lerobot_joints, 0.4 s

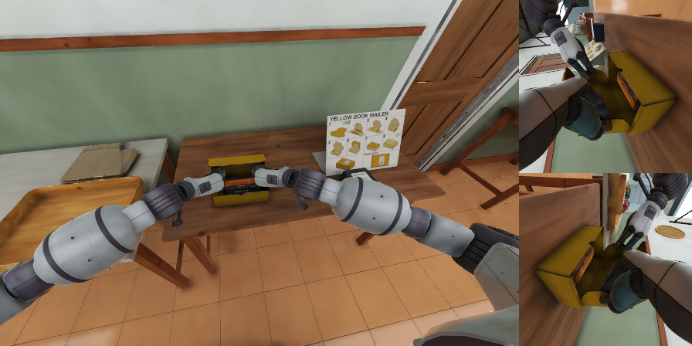R joints 52 52 -54 123 16 -33 -30, 686 -108 930, 88 -5 -47, 7 100 2, 0, tips 21 49 152, 28 65 154, 6 66 152. L joints 53 53 -56 123 14 -32 -27, 687 107 931, 88 5 -46, -7 100 -2, 0, tips 22 -48 152, 31 -64 154, 5 -65 152. Torso joints 494. Base. Head -9 47. Camera 184 -12 1461, 67 -10 -73, -15 -99 0
{"right_j1.pos": 51.7, "right_j2.pos": 52.1, "right_j3.pos": -54.2, "right_j4.pos": 122.6, "right_j5.pos": 15.9, "right_j6.pos": -32.8, "right_j7.pos": -29.9, "right_grip.pos": 0, "right_thumb_x.pos": 20.8, "right_thumb_y.pos": 48.6, "right_thumb_z.pos": 151.8, "right_index_x.pos": 28.0, "right_index_y.pos": 65.5, "right_index_z.pos": 154.2, "right_middle_x.pos": 6.2, "right_middle_y.pos": 65.8, "right_middle_z.pos": 152.1, "left_j1.pos": 53.2, "left_j2.pos": 52.6, "left_j3.pos": -56.1, "left_j4.pos": 122.6, "left_j5.pos": 14.0, "left_j6.pos": -32.4, "left_j7.pos": -27.2, "left_grip.pos": 0, "left_thumb_x.pos": 22.1, "left_thumb_y.pos": -47.7, "left_thumb_z.pos": 152.3, "left_index_x.pos": 31.3, "left_index_y.pos": -64.5, "left_index_z.pos": 153.5, "left_middle_x.pos": 5.3, "left_middle_y.pos": -65.0, "left_middle_z.pos": 151.8, "t1.pos": 494.3, "forward.pos": 0.0, "left.pos": 0.0, "turn_left.pos": 0.0, "pan.pos": -8.6, "tilt.pos": 47.1}

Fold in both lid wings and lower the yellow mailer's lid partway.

{"right_j1.pos": 39.7, "right_j2.pos": 50.0, "right_j3.pos": -48.6, "right_j4.pos": 120.7, "right_j5.pos": -0.6, "right_j6.pos": -23.1, "right_j7.pos": -29.7, "right_grip.pos": 0, "right_thumb_x.pos": 24.3, "right_thumb_y.pos": 80.0, "right_thumb_z.pos": 137.8, "right_index_x.pos": 29.0, "right_index_y.pos": 41.9, "right_index_z.pos": 142.5, "right_middle_x.pos": 6.4, "right_middle_y.pos": 59.3, "right_middle_z.pos": 149.6, "left_j1.pos": 40.9, "left_j2.pos": 50.5, "left_j3.pos": -50.1, "left_j4.pos": 120.8, "left_j5.pos": -3.1, "left_j6.pos": -23.5, "left_j7.pos": -26.2, "left_grip.pos": 0, "left_thumb_x.pos": 25.8, "left_thumb_y.pos": -80.1, "left_thumb_z.pos": 137.1, "left_index_x.pos": 28.4, "left_index_y.pos": -43.1, "left_index_z.pos": 142.5, "left_middle_x.pos": 6.5, "left_middle_y.pos": -57.6, "left_middle_z.pos": 148.0, "t1.pos": 494.0, "forward.pos": 0.0, "left.pos": -0.2, "turn_left.pos": 0.0, "pan.pos": -8.6, "tilt.pos": 47.1}
